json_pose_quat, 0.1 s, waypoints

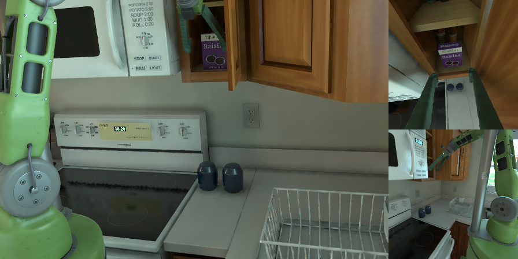R 313 672 603, 0 73 -68, 100 0 0, 108. Camera 671 -610 738, -30 90 -31, 95 29 -8
{"arm": {"position": [0.313, 0.672, 0.603], "rotation": [0.281, -0.649, -0.649, -0.281], "gripper": 0.108}}

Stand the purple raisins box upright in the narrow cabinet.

{"arm": {"position": [0.314, 0.649, 0.607], "rotation": [0.277, -0.651, -0.649, -0.279]}}
